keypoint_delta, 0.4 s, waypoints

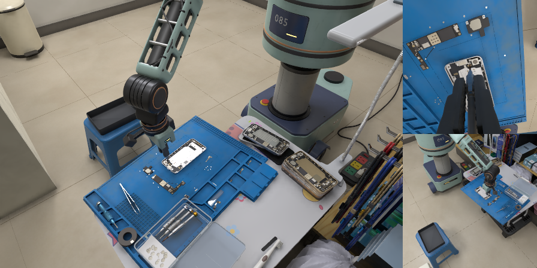R -112 604 510, 7 100 6, -66 0 75, 10. Camera 1083, -1 71 70, 100 1 0

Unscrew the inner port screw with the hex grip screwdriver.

R498497501494499504511499493
